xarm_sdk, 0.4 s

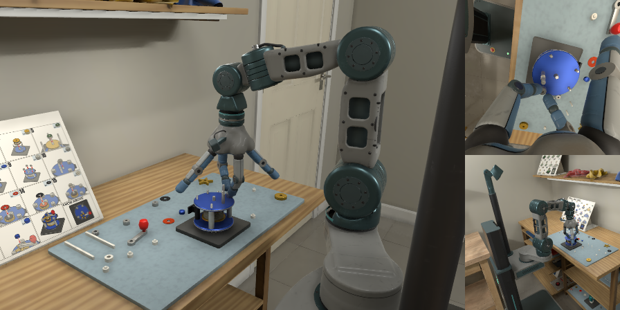R 425 -99 114, 0 0 -100, 86 -52 0, 10, tips 0 -14 158, 124 0 138, 0 15 157, -124 0 138. Base. Camera -105 641 507, 55 -77 -32, -81 -58 2
arm.set_servo_cartesian([424.8, -99.2, 113.6, 179.9, -0.1, 59.0])
arm.set_gripper_position(51)
arm.move_thumb(0.0, -14.1, 157.6)
arm.move_index(123.8, 0.0, 138.4)
arm.move_middle(0.0, 14.6, 157.3)
arm.move_ring(-123.8, 0.0, 138.3)
base.move(0.0, 0.0, 0.0)

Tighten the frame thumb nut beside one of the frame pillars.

arm.set_servo_cartesian([424.3, -99.3, 113.3, 179.7, -0.2, 115.5])
arm.set_gripper_position(50)
arm.move_thumb(0.0, -14.0, 157.6)
arm.move_index(124.3, 0.0, 137.9)
arm.move_middle(0.0, 14.1, 157.3)
arm.move_ring(-123.9, 0.0, 137.8)
